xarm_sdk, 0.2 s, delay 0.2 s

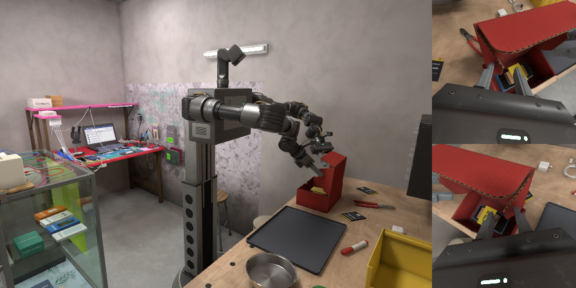R 552 76 180, 61 39 -69, 55 -83 2, 42. L 562 248 181, 56 -46 -69, -64 -76 -1, 42. Base. Camera 824 -1093 571, -58 78 -23, 80 60 0
right.set_servo_cartesian([552.2, 76.5, 179.9, 178.6, -46.2, 34.4])
right.set_gripper_position(323)
left.set_servo_cartesian([561.7, 247.6, 181.2, -178.8, -46.4, -41.0])
left.set_gripper_position(328)
base.move(0.0, 0.0, 0.0)

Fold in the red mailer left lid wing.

right.set_servo_cartesian([550.8, 37.6, 177.4, 173.5, -49.9, 55.0])
right.set_gripper_position(346)
left.set_servo_cartesian([564.9, 285.0, 179.3, -173.8, -50.3, -61.5])
left.set_gripper_position(327)
